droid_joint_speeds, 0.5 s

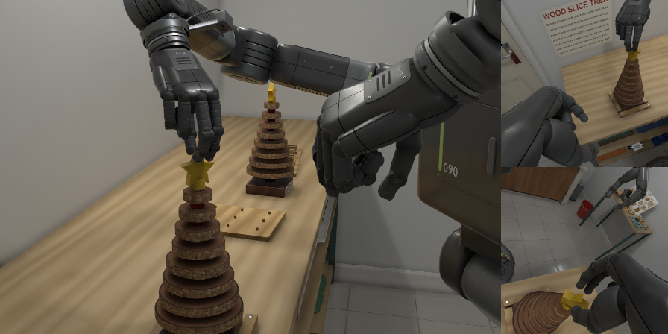R joints 106 32 -80 78 126 -85 -51, 479 -78 240, 0 -1 -100, -22 98 -1, 24, tips 15 27 124, 23 66 125, 6 66 125, -10 40 66, -21 39 59. L joints 89 70 -49 115 110 -80 31, 389 224 272, -18 -36 -91, -89 45 0, 20, tips 15 -22 124, 15 -71 126, 7 -43 74, -10 -40 66, -22 -39 60. Torso joints 265. Base. Camera 637 672 432, -29 -92 -27, -95 30 1

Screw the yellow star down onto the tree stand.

[-0.04, 0.02, -0.04, 0.03, 0.00, 0.04, -0.06, 0.83, 0.001, 0.003, 0.000, 0.000, -0.002, 0.000, -0.001, -0.001, 0.000, 0.000, 0.000, 0.000, 0.000, 0.000, 0.000, 0.00, 0.00, 0.00, 0.00, 0.00, 0.00, 0.00, 0.79, 0.000, 0.000, 0.000, 0.000, 0.000, 0.000, 0.000, 0.000, 0.000, 0.000, 0.000, 0.000, 0.000, 0.000, 0.000, 0.000, 0.000, 0.000, 0.000]
